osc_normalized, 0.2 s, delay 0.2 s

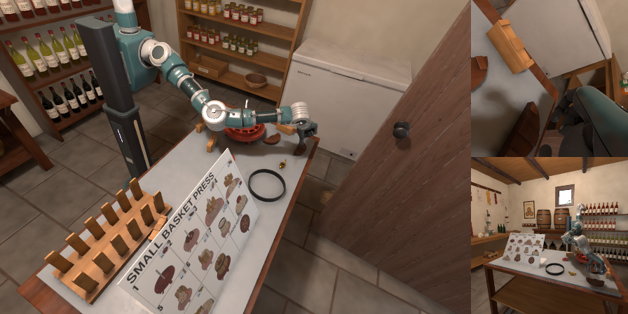R 201 -813 874, -3 -32 -95, 100 0 -3, 21, tips 16 21 107, 17 70 107, 6 43 74, -10 40 66, -21 39 60. Base. Camera -654 -841 1549, 64 27 -72, 47 -88 8

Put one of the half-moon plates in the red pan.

[-0.001, -0.004, -0.151, 0.000, 0.000, 0.000, 0.60, -0.005, -0.020, 0.011, -0.011, 0.038, 0.016, 0.000, 0.005, 0.013, 0.002, -0.005, 0.019, 0.001, 0.000, 0.017, 0.000, 0.000, 0.000]
